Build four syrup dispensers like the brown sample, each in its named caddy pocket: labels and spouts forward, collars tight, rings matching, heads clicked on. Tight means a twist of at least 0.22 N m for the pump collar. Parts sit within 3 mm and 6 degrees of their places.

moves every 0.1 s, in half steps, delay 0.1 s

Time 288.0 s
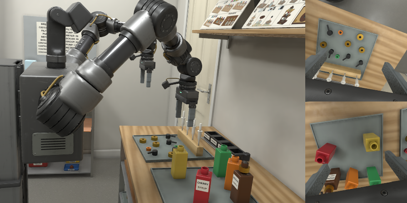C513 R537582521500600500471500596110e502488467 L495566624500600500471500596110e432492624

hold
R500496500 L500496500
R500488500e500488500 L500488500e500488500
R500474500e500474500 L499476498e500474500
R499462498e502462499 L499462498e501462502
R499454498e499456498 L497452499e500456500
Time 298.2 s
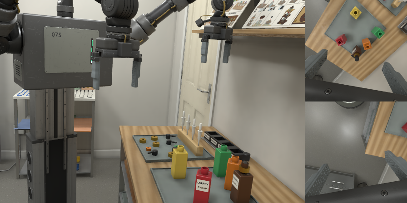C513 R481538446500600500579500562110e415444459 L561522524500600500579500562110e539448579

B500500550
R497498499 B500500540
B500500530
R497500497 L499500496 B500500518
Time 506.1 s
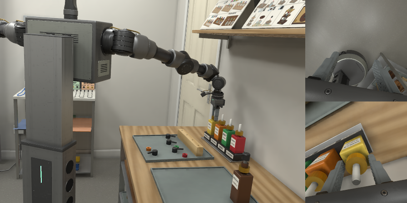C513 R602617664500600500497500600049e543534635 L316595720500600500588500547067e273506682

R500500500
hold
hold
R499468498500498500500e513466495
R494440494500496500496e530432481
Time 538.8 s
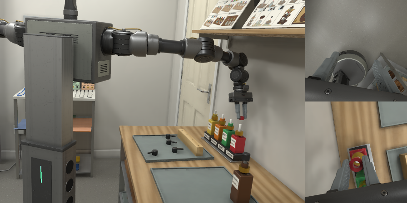C513 R620595598509594467403500475025e562514595 L316595720500600500588500547067e273507682

hold
R500518500
R499536498
R499540498
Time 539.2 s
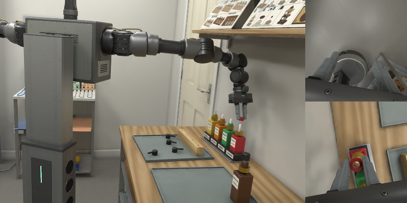C513 R620598598509594467403500475025e562515596 L316595720500600500588500547067e273507682

R500534500
R500538500
R500544500
R500540500
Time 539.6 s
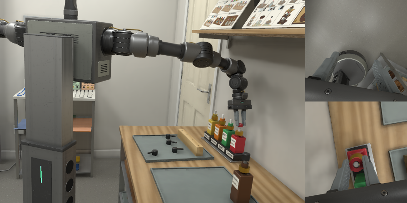C513 R620606598509594467403500475025e562520598 L316595720500600500588500547067e273507682

R500528500
R500514500
R500504500
hold
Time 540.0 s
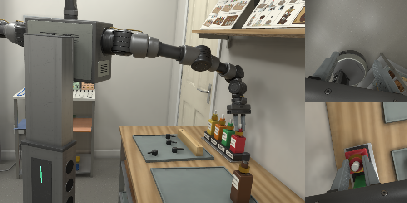C513 R620611598509594467403500475025e561524600 L316595720500600500588500547067e273507682

hold
R500500500500500500515
hold
hold
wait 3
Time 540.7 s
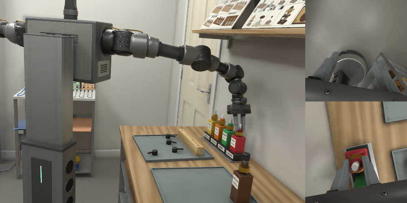C513 R620611598509594467403500475025e561524600 L316595720500600500588500547067e273507682

hold
hold
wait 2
R498464501
R490434501500504500506
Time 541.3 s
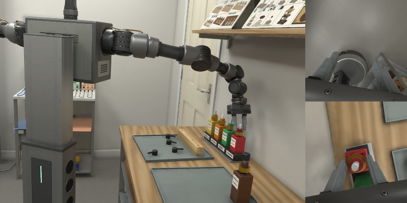C513 R620611598509594467403500475040e561524600 L316595720500600500588500547067e273507682

R463434502500516500500
R434452504500528500500
R409488506500540500500
R390530506499548503500
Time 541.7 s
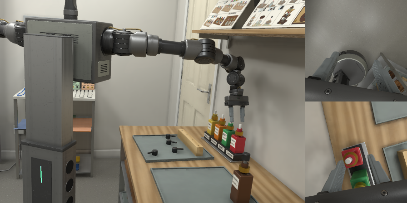C513 R615600598507594467402501482046e563514590 L316595720500600500588500547067e273507682

R380558508499554503500e501506466
R378564508501554502500e502512468
R377562511501554502500
R376562509501554502500
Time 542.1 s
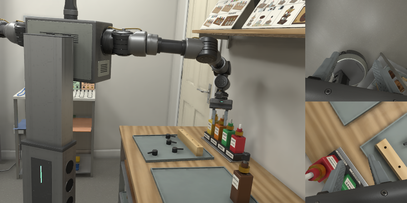C513 R590608600494594466402501520046e563513582 L316595720500600500588500547067e273506682

R377562511501554502500
R379562512501554502500
R377564513501556502500
R379562512503554501500
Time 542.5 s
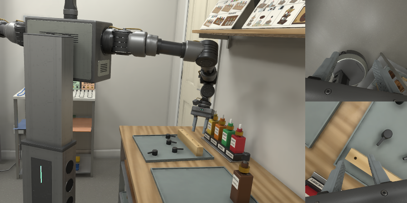C513 R565621603482594471416501555046e563518578 L316595720500600500588500547067e274506682

R393554509503548503500
R416540508501538504500e499512504
R449524505501522502500
hold
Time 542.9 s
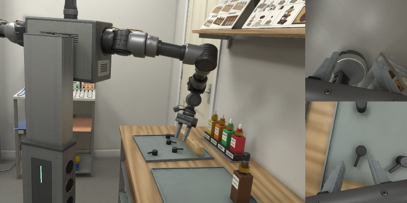C513 R545631605474594478436501577046e563521578 L316595720500600500588500547067e274506682

hold
R500500500501502502500
hold
R499502498
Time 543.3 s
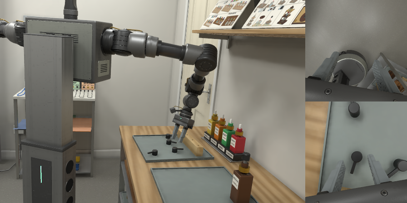C513 R541633605472594480442500581046e563522578 L316595720500600500588500547067e273507682

R497516497
R492538494
R489550493
R492552494
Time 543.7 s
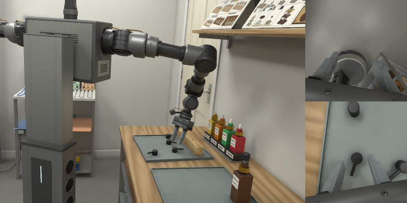C513 R541635605472594480442500582046e563523580 L316595720500600500588500547067e273507682

R496542495
R497532499
R498518501
hold
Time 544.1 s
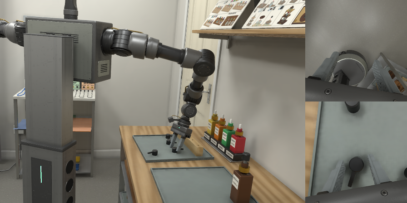C513 R539646604472594480442500581046e562528584 L316595720500600500588500547067e273507682

hold
R500500500500500500460
R500500500500500500460
R500500500500500500460
R500500500500500500460
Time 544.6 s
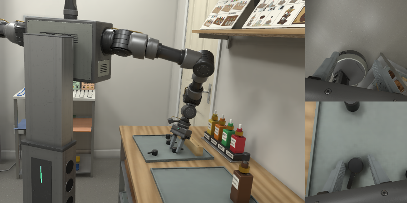C513 R539647604472594480442500581046e562529585 L316595720500600500588500547067e273507682

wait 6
R499500498
hold
hold
R508470504500490500500
R520442514500474500500
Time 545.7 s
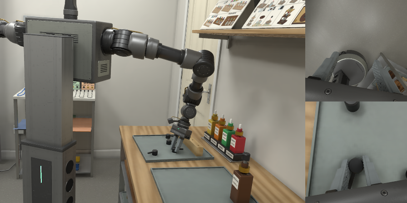C513 R539647604472594480442500581027e562529585 L316595720500600500588500547067e273507682

R541436532500442500500
R559444549500412500500
R572448562499398498500
R577450564499394498500
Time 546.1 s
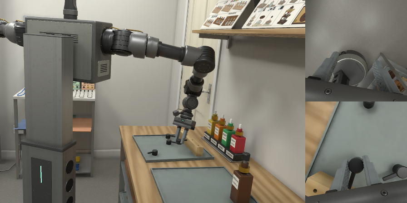C513 R547635609481594472416499554027e562524588 L316595719500600500588500547067e273507682

R577448564497392499500
R577448562499394498500
R575448565499394498500e494464538
R576448567499394498500e496464527
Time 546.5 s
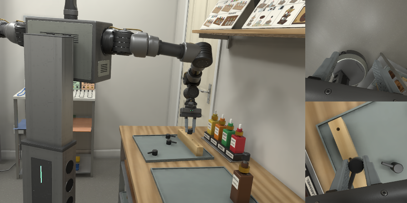C513 R562625623506594467402499482027e561519600 L316595720500600500588500547067e273507682

R576446573499392498500e498462513
R573448572499394498500
R574448574501392497500e507476477
R572450573502394499500e509490459
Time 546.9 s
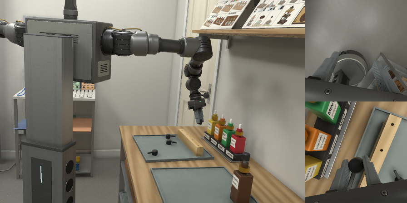C513 R577614637527594480441499419027e561512603 L316595720500600500588500547067e273507682

R570450573502394499500e508492455
R569450571502394499500
R565448573502396499500
R561448572502400499500e502494482
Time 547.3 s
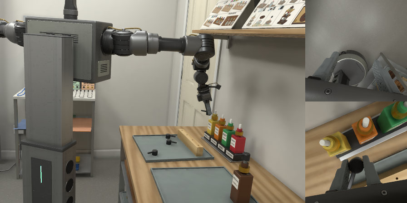C513 R590605650533594501504500400027e562510596 L316595720500600500588500547067e273507682

R550458559501418497500
R536472538501440497500
R518484521502468499500
hold
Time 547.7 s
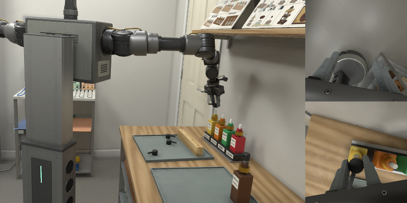C513 R602595664526594522566500425027e562508595 L316595720500600500588500547067e273507682

R501498502
hold
R500500500500500500500
R500504500
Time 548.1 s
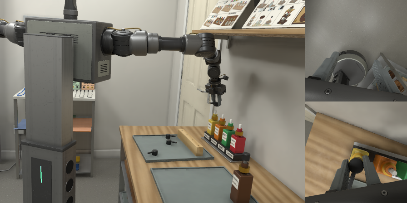C513 R603595665524594524570500429027e562508596 L316595720500600500588500547067e273507682

R499520498500498500500
R499534498
R500536500
R500528500
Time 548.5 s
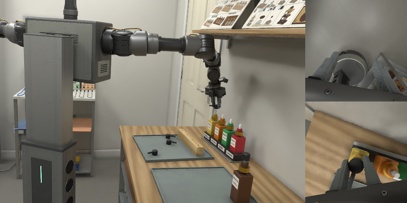C513 R603598664524594524571500429027e562510596 L316595720500600500588500547067e273507682

R500522500
R500518500
R498516501
R499516498
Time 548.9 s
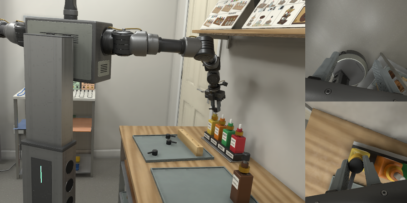C513 R603603665524594524571500429027e562512597 L316595720500600500588500547067e273507682

R499518498
R502516499
R502510499
R502498499
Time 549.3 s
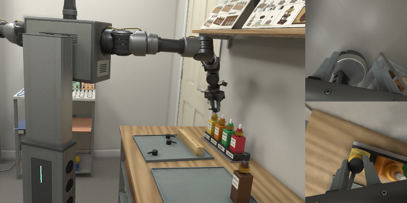C513 R603604665525594525571500429027e562512597 L315595720500600500588500547067e273507682

R502490499
R500484500
R497484499
hold
